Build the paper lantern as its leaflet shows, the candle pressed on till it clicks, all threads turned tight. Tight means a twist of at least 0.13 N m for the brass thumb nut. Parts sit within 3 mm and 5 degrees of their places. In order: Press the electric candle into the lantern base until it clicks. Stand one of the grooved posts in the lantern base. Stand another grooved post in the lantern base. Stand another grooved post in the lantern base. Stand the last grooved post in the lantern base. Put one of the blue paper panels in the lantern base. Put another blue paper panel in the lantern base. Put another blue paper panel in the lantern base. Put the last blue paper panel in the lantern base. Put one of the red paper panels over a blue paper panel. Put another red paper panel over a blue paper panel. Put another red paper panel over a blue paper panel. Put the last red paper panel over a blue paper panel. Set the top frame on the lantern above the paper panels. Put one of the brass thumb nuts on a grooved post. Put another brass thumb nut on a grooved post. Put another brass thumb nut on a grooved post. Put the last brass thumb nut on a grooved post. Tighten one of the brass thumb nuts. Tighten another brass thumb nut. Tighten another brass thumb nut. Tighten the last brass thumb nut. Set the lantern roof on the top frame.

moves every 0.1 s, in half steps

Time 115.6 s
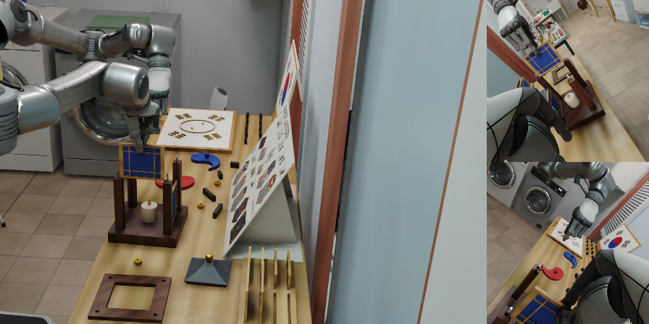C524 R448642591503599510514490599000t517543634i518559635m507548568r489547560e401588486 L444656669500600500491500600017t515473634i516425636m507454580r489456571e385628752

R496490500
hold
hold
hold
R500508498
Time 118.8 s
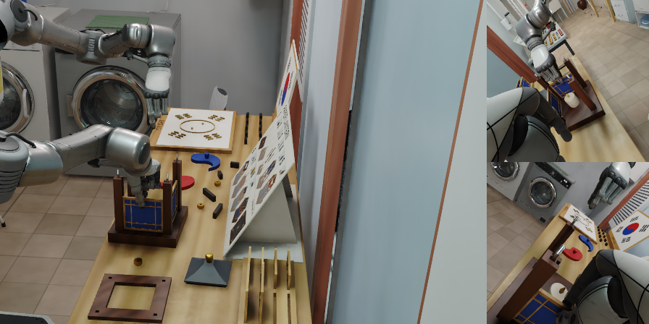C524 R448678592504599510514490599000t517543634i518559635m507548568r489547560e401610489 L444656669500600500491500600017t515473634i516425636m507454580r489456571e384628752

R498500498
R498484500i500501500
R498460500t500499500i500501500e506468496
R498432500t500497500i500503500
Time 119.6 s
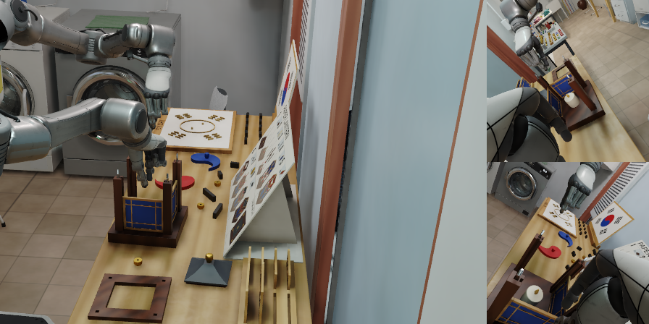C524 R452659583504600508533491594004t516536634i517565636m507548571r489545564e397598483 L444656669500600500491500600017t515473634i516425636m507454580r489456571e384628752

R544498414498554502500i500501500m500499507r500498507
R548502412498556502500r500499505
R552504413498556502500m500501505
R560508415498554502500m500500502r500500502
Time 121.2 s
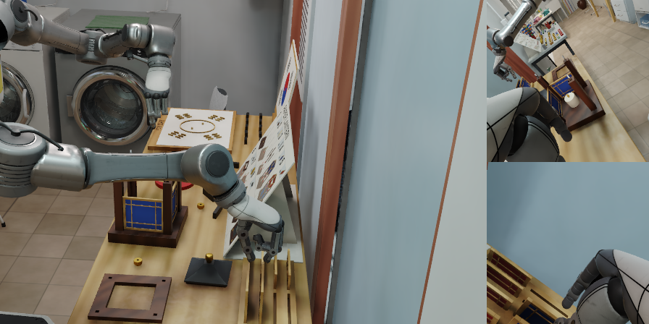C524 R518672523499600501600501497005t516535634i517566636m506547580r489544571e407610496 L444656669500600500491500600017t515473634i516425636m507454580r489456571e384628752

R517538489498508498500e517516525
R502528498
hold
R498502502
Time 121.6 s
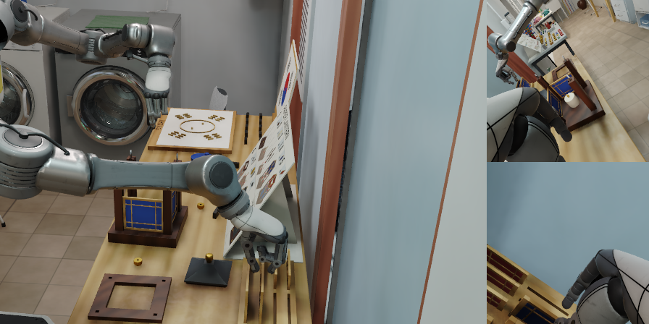C524 R519676522500600500600500495005t516535634i517566636m506547580r489544571e409612499 L444656669500600500491500600017t515473634i516425636m507454580r489456571e384628752

hold
hold
hold
R498514500
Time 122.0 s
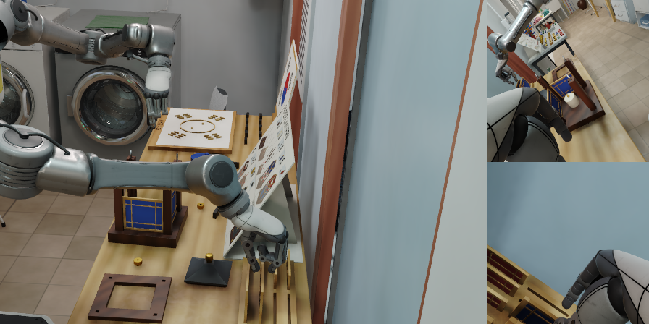C524 R519676522500600500600500495005t516535634i517566636m506547580r489544571e409612499 L444656669500600500491500600017t515473634i516425636m507454580r489456571e384628752

R498528502
R500532502
R500528500
R496518498
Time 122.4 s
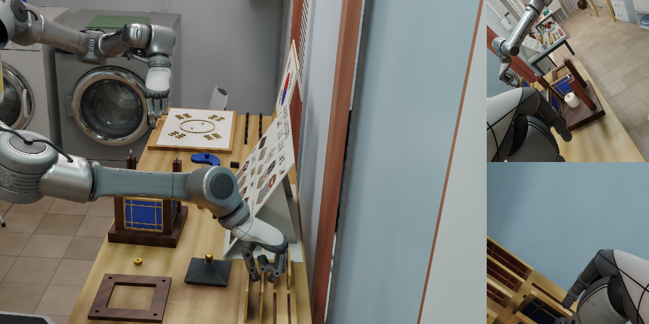C524 R519683522500600500600500495005t516535634i517566636m506547580r489544571e409616501 L444656669500600500491500600017t515473634i516425636m507454580r489456571e384628752

hold
R498500500
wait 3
Rt500502500i500496500
Rt501504500i501495500
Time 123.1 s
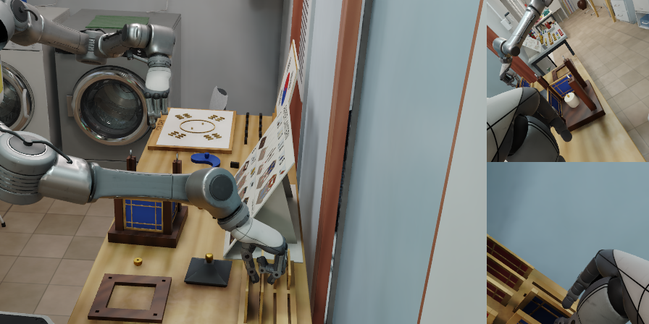C524 R519683522500600500600500495005t516536634i517566636m506547580r489544571e409616501 L444656669500600500491500600017t515473634i516425636m507454580r489456571e384628752

Ri501494500
Rt501503501i501494500
R498500500500500498500t500503501i500495500
R498500500500498494500t500504500i500495499
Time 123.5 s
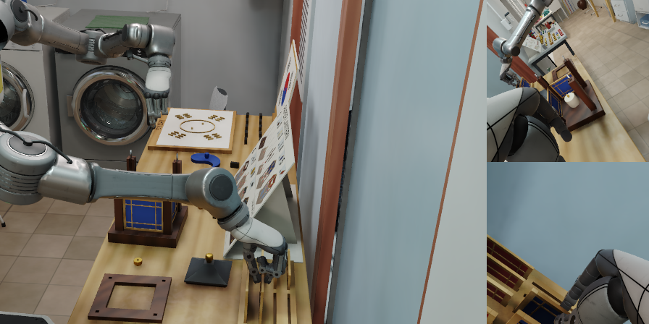C524 R519683522500600500600500495000t517539635i518560636m506547580r489544571e409616501 L444656669500600500491500600017t515473634i516425636m507454580r489456571e384628752

R496502500500498492500t500502499i500497499
R496500500498500490500t500506498i501494498m500500499r500500499
R496484500t501510496i502490496m501500496r500500497
R498464500t501512496i502488496
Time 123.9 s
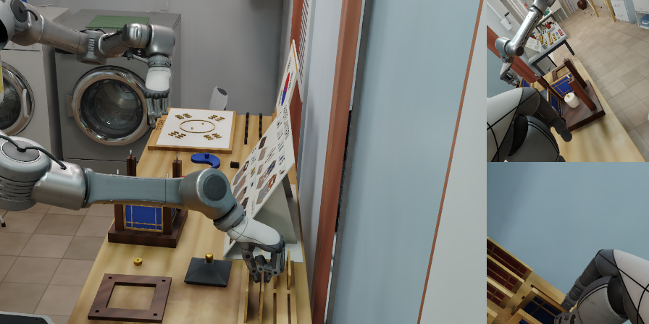C524 R519681522507600499600493495000t517541634i518558636m507547579r489544570e406618498 L444656669500600500491500600017t515473634i516425636m507454580r489456571e384628752

R498436502502494500500t501512496m500500496r500500497
R496414504500488500500t501511497m500500497r500500497e499444476
R494398504500480500500t501511496m500500497r500500497e497430472
R490394506500474502500t501512496m500500497r500500497
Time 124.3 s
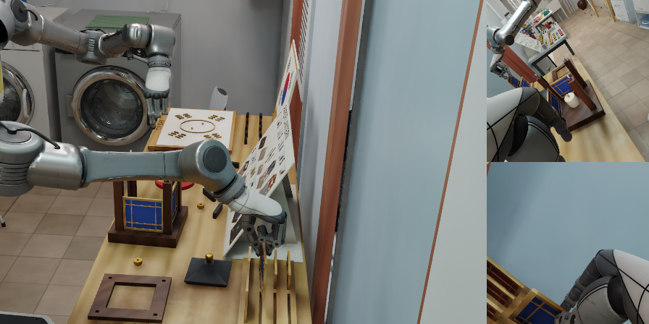C524 R519667523507600499600493502000t517541634i518557636m507547575r489544566e406607493 L444656669500600500491500600017t515473634i516425636m507454580r489456571e384628752

R490392508500470502500t501512496m500500497r500501497
R489392515502466502500t501511496m500500497r500501497
R478400533502464502500t501511496m500500497r500501497
R464416552500462500500t501511496m500501497r500501498
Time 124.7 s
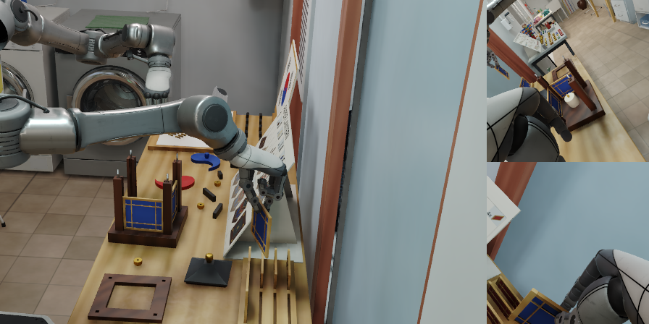C524 R516641527507600501596493528000t517541634i518557636m507547570r489545562e405593489 L444656669500600500491500600017t515473634i516425636m507454580r489456571e384628752

R451442568500462500500t501511496
R442468583500464502500t501511496m500501498r500502499e492474490
R438488589502466502500t501511497m500501499
R438498591502468502500t501512497
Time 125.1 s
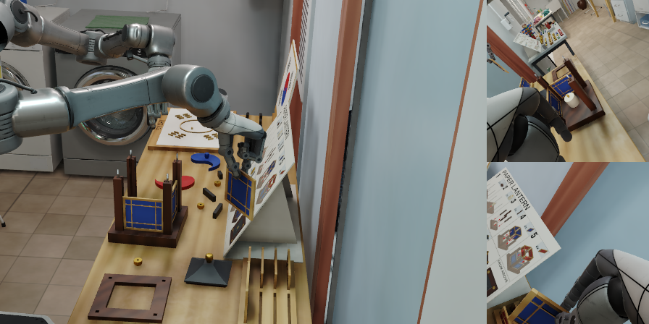C524 R504632544507600503585493553000t517541634i518557636m507548568r489547560e402588486 L444656669500600500491500600017t515473634i516425636m507454580r489456571e385628753

R438500593500470502500t501512497
R436502593500470504500t501512496
R436504593502468504500t501511496
R438502591502468502500t501511496
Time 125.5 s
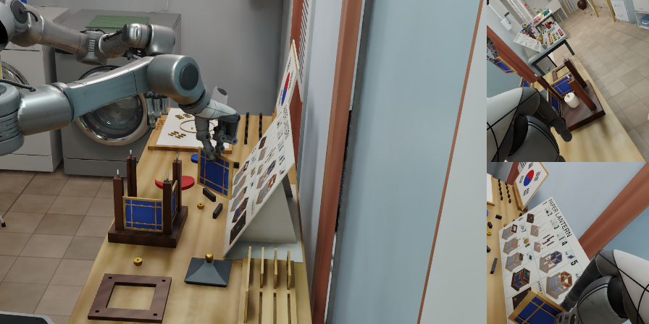C524 R490632564505600504570494571000t517541634i518557636m507549568r489547560e403589487 L444656669500600500491500600017t515473634i516425636m507454580r489456571e385628753

R438502591502470502500t500511496
R436502593502470502500t500511496e521502521
R436502593500470500500t500511496e523496523
R436502593500470500500t500511496e527502529 Le502496500
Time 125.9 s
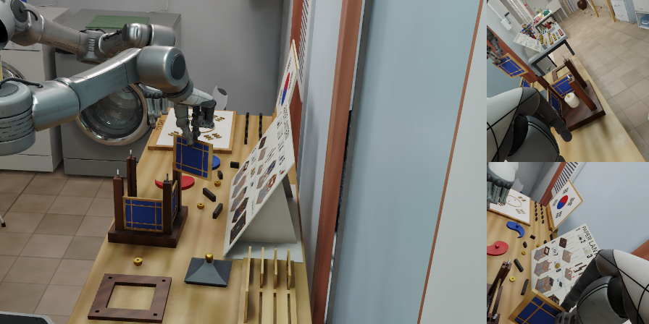C524 R477632584504600505553494585000t517541634i518557636m507549568r489547560e407589491 L444656669500600500491500600017t515473634i516425636m507454580r489456571e385628752

R436502593500470502500t500511496
R438500591502470502500t500511496
R438504589502468502500t500511496
R438502589500468500500t500511496
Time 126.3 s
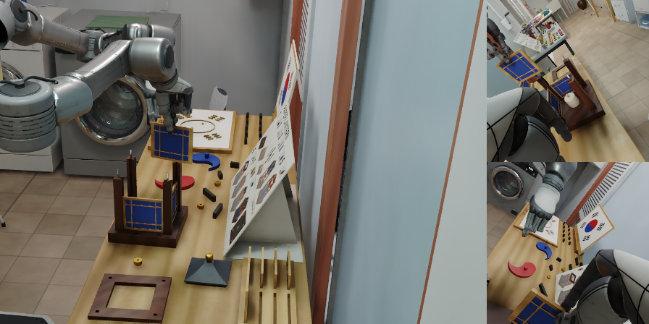C524 R463633604502600506531494595000t517541634i518557636m507549568r489547560e414591500 L444656669500600500491500600017t515473634i516425636m507454580r489456571e385628753

R440500589500470500500t500511497
R444502583502472502500t500511497
R461514556502480502500t500511497
R479526527500488500500t500512496
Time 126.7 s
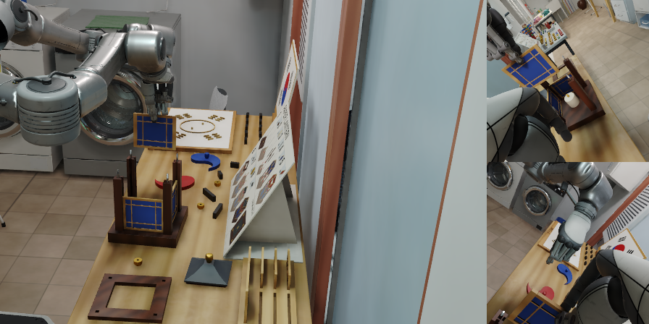C524 R451634621501600506512494599000t517541634i518557636m507549568r489547560e421593510 L444656669500600500491500600017t515473634i516425636m507454580r489456571e385627753

R490518506t500512496
R496506500t500511496
R498502498502500500500t500511496
Rt500511496
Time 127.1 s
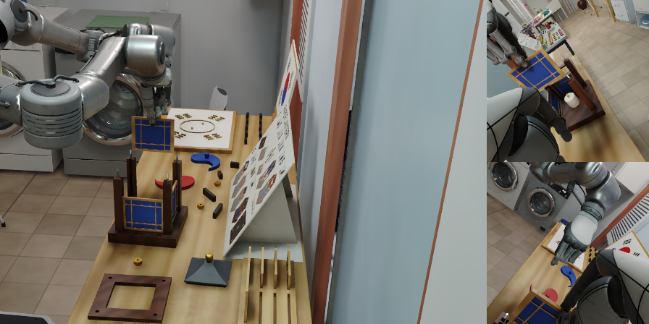C524 R450636622501600506510494599000t517541634i518557636m507549568r489547560e421595511 L444656669500600500491500600017t515473634i516425636m507454580r489456571e384628753

Rt500511496
Rt500511496
Rt500511496
Rt500511496
R498500498t500511496
Rt500511497
Rt500511497
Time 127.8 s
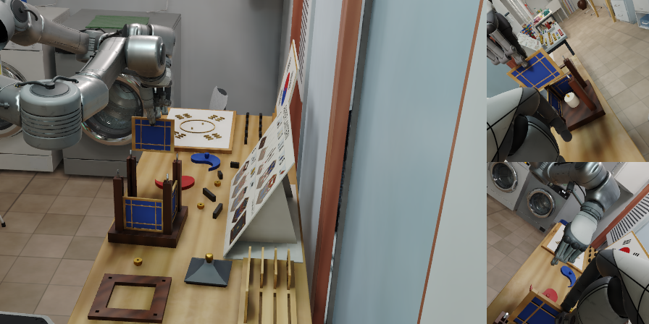C524 R451636622501600507510493599000t517541634i518557636m507549568r489547560e421595511 L444656669500600500491500600017t515473634i516425636m507454580r489456571e384628753

Rt500511497
Rt500512496
R498508498502502500500t500512496
R498518496508504498500t500511496
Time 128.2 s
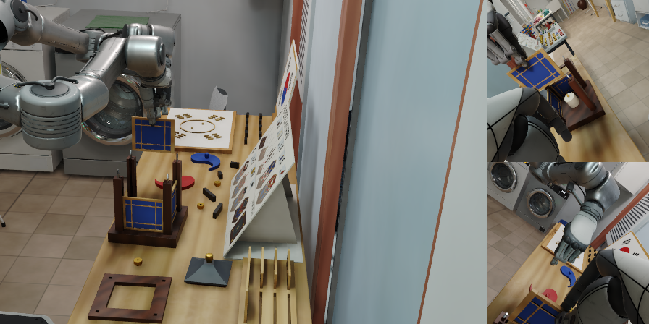C524 R451637622501600507510493599000t517541634i518557636m507549568r489547560e421595511 L444656669500600500491500600017t515473634i516425636m507454580r489456571e384628753

R498526496508504498500t500511496i502488495e489520487
R498528496t500511496
R498524500502500500500t500512496
R498518500t500511496i502489496
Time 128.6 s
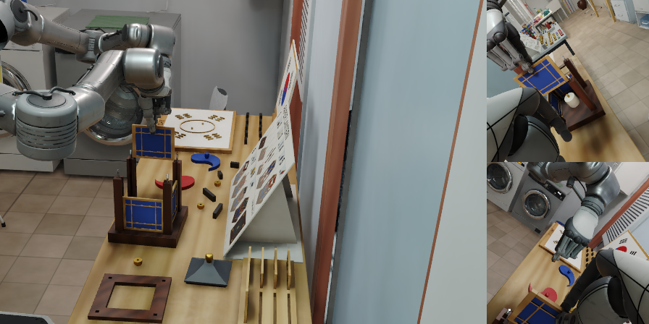C524 R451642622502599511512489599000t517541634i518557635m507549568r489547560e419599509 L444656669500600500491500600017t515473634i516425636m507454580r489456571e384628753

R498512498t500511496
Rt500512496
Rt500511497
R498500500t500511497
Rt500511497
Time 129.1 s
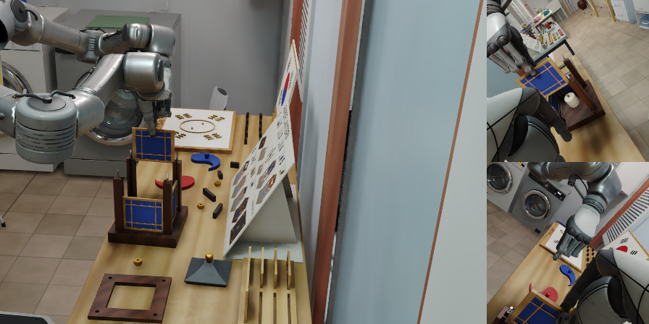C524 R451643621502599511512489599000t517541634i518557636m507549568r489547560e419600509 L444656669500600500491500600017t515473634i516425636m507454580r489456571e384628753

R498510500t500512496
R498524500t500512496
R498542498t500511496
R498562498498502500500t500511496
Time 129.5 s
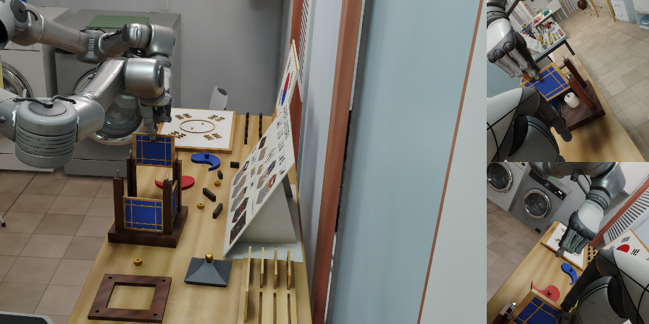C524 R451647622502599511512489599000t517541634i518557636m507549568r489547560e418604509 L444656669500600500491500600017t515473634i516425636m507454580r489456571e384628753

R498572500t500511496
R498576500t500511496
R498574498t500511497
R496574498t500511497
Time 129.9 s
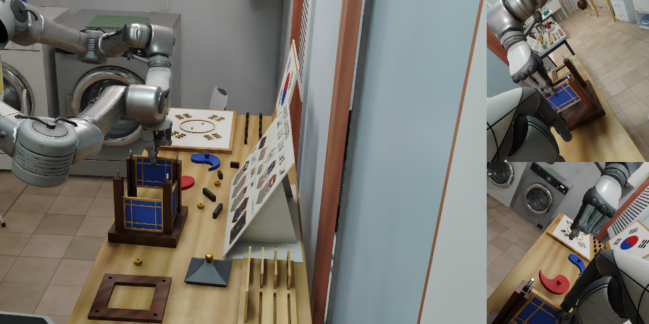C524 R451665621501599510513490599000t517541634i518557636m507549568r489547560e416614510 L444656669500600500491500600017t515473634i516425636m507454580r489456571e384628753

R498564500500502498500t500511497
R498550500498502498500t500511496
R498534500t500511496
R498524500t500511496
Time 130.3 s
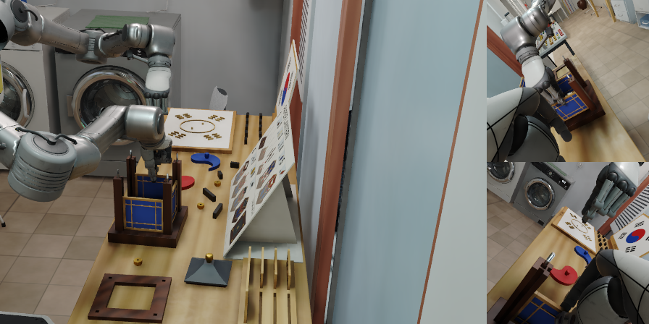C524 R451676622502600509513491599000t517541634i518557636m507549568r489547560e414621512 L444656669500600500491500600017t515473634i516425636m507454580r489456571e384628753

R498514498t500511496
Rt500511496
Rt500511497
Rt500511497
Rt500511497
Rt500506498i501494498
Rt500500499i500499500
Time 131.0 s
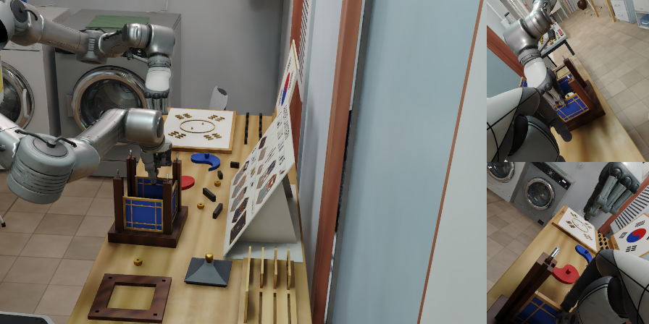C524 R451677622502600509513491599000t517541634i518557636m507549568r489547560e414622512 L444656669500600500491500600017t515473634i516425636m507454580r489456571e384628753

Rt500499500i500501500
Rt500499500
R498492498t500499500i500501499
R498474498t500499500
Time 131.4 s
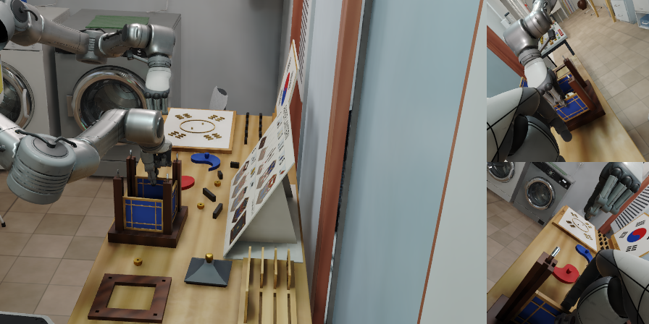C524 R451677621502600509513491599000t517539634i518559636m507549568r489547560e414621512 L444656669500600500491500600017t515473634i516425636m507454580r489456571e385628753

R498450500t499495500i499505500m500500501
R498422500i499509500m500501504r500498505
R507418486500506500500t500497500i499507500m500498507
R522432459500516502500i499503500m500496506r500499506
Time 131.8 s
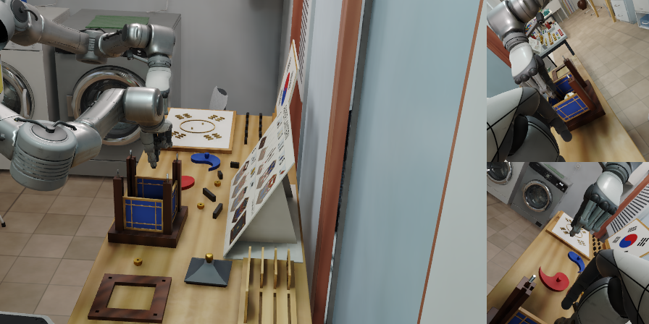C524 R452662620503600509515491598007t516535634i517566635m507549572r489545564e416613509 L444656669500600500491500600017t515473634i516425636m507454580r489456571e385627753

R535452436498526502500m500499506r500499506
R542470422498534502500m500500505e476470453
R546478414498536502500r500499504
R550480411498536502500r500499502
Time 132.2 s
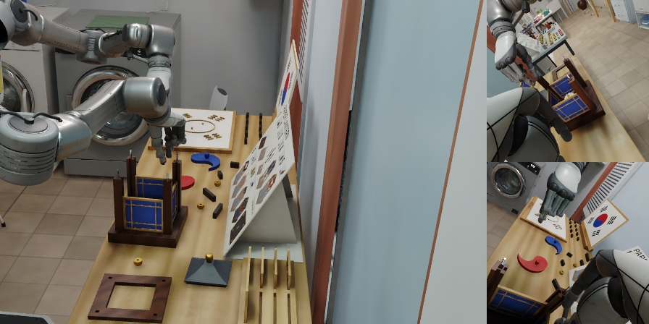C524 R461654604503600507538492592006t516535634i517566635m507547579r489544570e411606499 L444656669500600500491500600017t515473634i516425636m507454580r489456571e384628753

R550480413498538502500m500500501
R548480414498538502500
R548480414498536500500
R548486414498536500500
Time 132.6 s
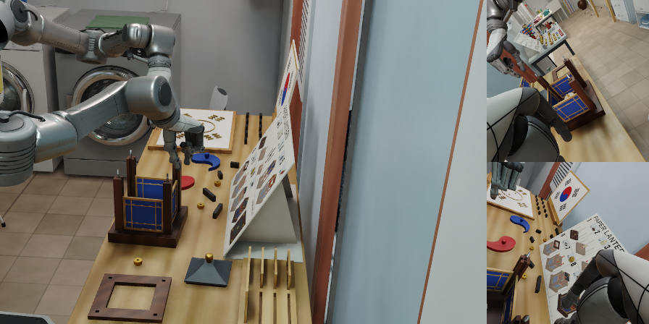C524 R473649585503600506563494578006t516535634i517566635m507547580r489543571e405603491 L444656669500600500491500600017t515473634i516425636m507454580r489456571e384628753

R550496411498538502500
R550506411498538502500
R550516413498536500500
R548524416496536500500
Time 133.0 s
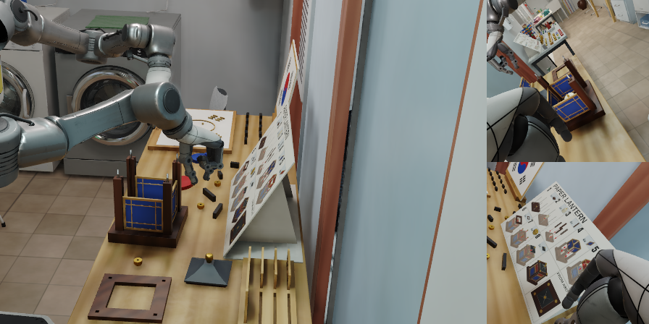C524 R483649568502600504580495560006t516535634i517566635m507547580r489543571e400603486 L444656669500600500491500600017t515473634i516425636m507454580r489456571e384628753

R546532416496536500500
R546538418498536500500e496514500
R546542420498536500500
R546542422498534500500
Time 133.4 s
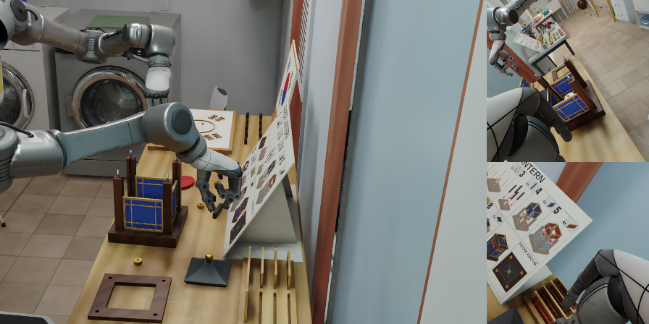C524 R495656549502600503593497535006t516535634i517566635m507547580r489543571e399606486 L444656669500600500491500600017t515473634i516425636m507454580r489456571e384627753

R546542422498534500500
R546540420496534500500
R544544422496534500500
R543550428498532500500
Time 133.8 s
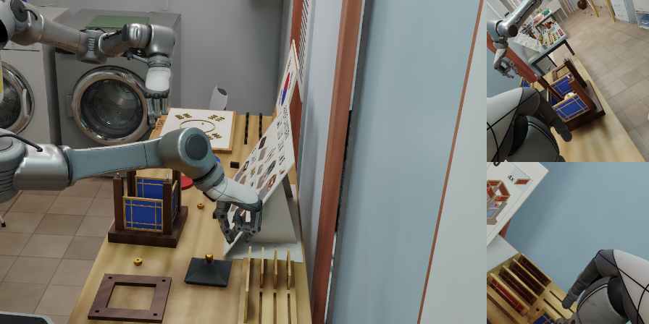C524 R506665532501600501599499510006t516535634i517566635m507547580r489543571e401611489 L444656669500600500491500600017t515473634i516425636m507454580r489456571e384627753

R531550446498524500500
R515546475496512500500
R502534494
R498516502
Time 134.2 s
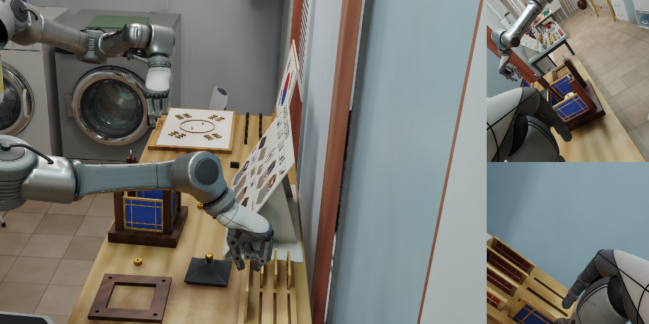C524 R511675522499600500600501495006t516535634i517566635m507547580r489543571e403615493 L444656669500600500491500600017t515473634i516425636m507454580r489456571e384627753

R498504502500500498500
hold
hold
hold
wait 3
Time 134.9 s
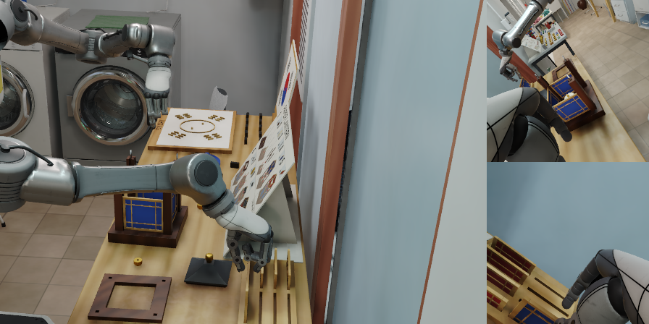C524 R511676522500600500600500495006t516535634i517566635m507547580r489543571e403616493 L444656669500600500491500600017t515473634i516425636m507454580r489456571e384627753

R498514502e504502504
R498526502e502508506
R498532502e502514508
R498530502
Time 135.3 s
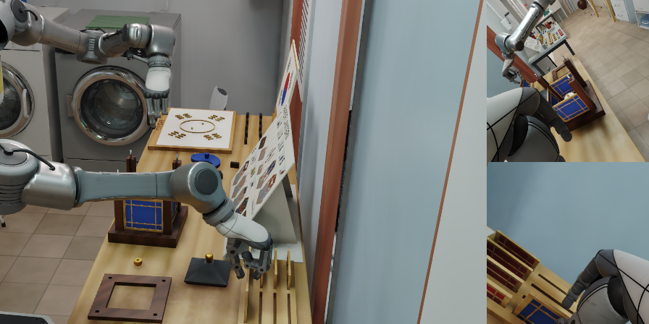C524 R511682523500600500600500495006t516535634i517566635m507547580r489543571e403618494 L444656669500600500491500600017t515473634i516425636m507454580r489456571e384628753

R498518500
hold
hold
hold
Rt500503500i500496500
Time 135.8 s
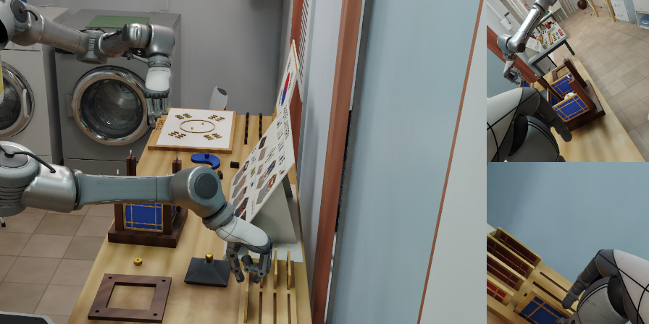C524 R511683523500600500600500495006t516535634i517566636m507547580r489543571e403619495 L444656669500600500491500600017t515473634i516425636m507454580r489456571e385628753

Rt501505500i501495500
Ri501495500
Rt501504500i501495500
R498500500500500498500t500504500i500495500
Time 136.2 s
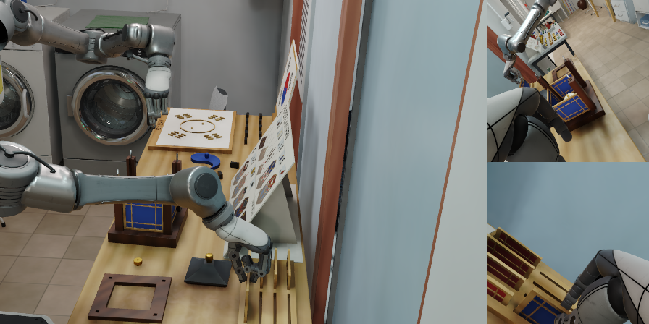C524 R512683523500600500600500495000t517540634i518560636m507547580r489543571e403619495 L444656669500600500491500600017t515473634i516425636m507454580r489456571e385628753

R498500500500500494500t500504500i500495500
R496500500500500490500t500501499i500498499
R496498500500500490500t500505498i501493497m500500499r500500499
R496484500t501510496i502490495m500500497r500500497
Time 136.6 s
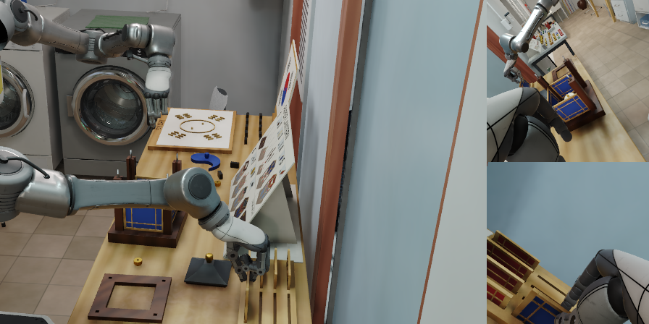C524 R511682523506600500600494495000t517541634i518558635m507547579r489543571e401621493 L444656669500600500491500600017t515473634i516425636m507454580r489456571e385628753

R496466500500498498500t501512496i502489496m500500496
R488440505500490500500t501511496r500500497
R477420511500482500500t501510497m500500497r500500497
R459414520500468502500t501510497m500500497r500500497
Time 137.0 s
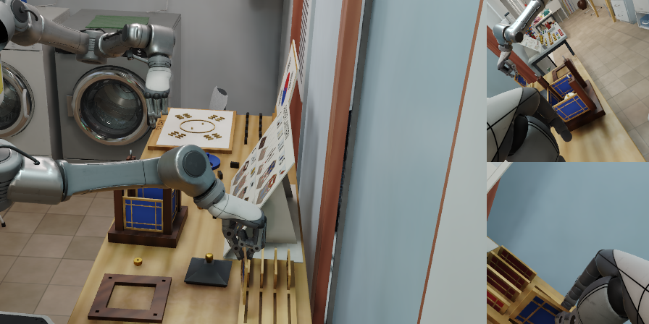C524 R508668524507600500600493506000t517541634i518558635m507547575r489543567e398614488 L444656669500600500491500600017t515473634i516425636m507454580r489456571e385628753

R443416527498456504500t501510497m500500497r500500497e470424453
R437414531498450504500t501510497m500500497r500501497
R435416531500450504500t501510497m500500497r500501497
R436418533500448504500t501510497m500500497r500501497
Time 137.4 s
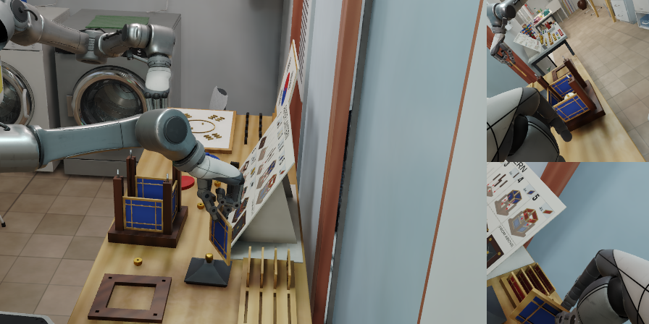C524 R495649531506600500591495541000t517541634i518558635m507547571r489544563e392598479 L444656669500600500491500600017t515473634i516425636m507454580r489456571e384627753

R436418537500446504500t501510496m500501497
R432428545500444504500t501510496r500501498
R429440554500442506500t501510497m500501498
R425458564498442506500t501510497r500502499
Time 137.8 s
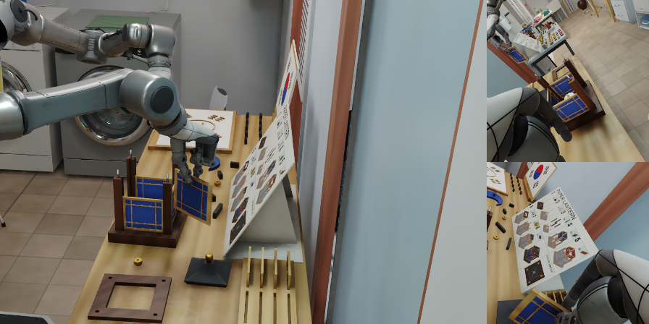C524 R480635541504600501566497575000t517541634i518558635m507548568r489545561e388587475 L444656669500600500491500600017t515473634i516425636m507454580r489456571e384627753

R425474574498442506500t501510497
R426488578500442506500t501510496
R428496580500442504500t501510496
R430500580500440504500t501510497e533504522
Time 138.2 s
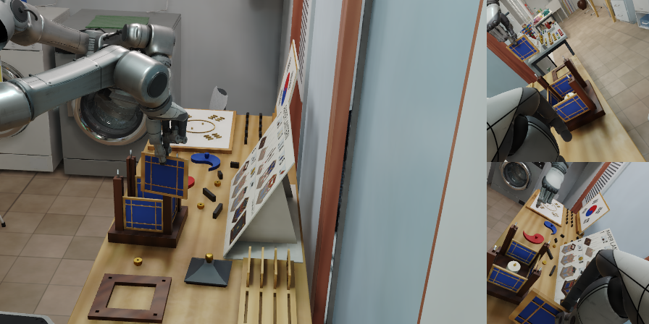C524 R463632558502600500528499596000t517541634i518558635m507548568r489547560e390586477 L444656669500600500491500600017t515473634i516425636m507454580r489456571e385627753

R436500575500440504500t501510497e537504524
R441500567500440504500t501510497
R447502559500442506500t501511497
R452500552502442506500t501510497
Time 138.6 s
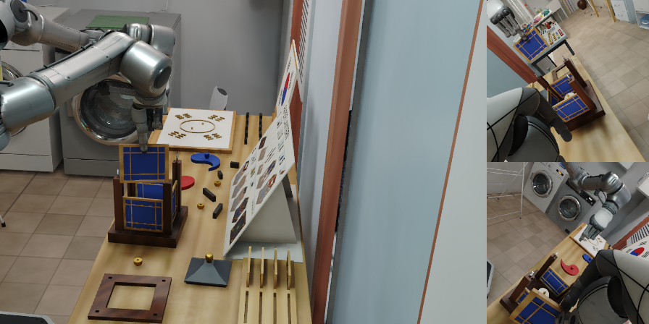C524 R451632571500600500484500599000t517541634i518558635m507548568r489547560e398588483 L444656669500600500491500600017t515473634i516425636m507454580r489456571e385628753

R456502548502440504500t501510497
R460502546502440504500t501510496
R460502546502440504500t501510496
R460500544502442504500t501510497e549508554
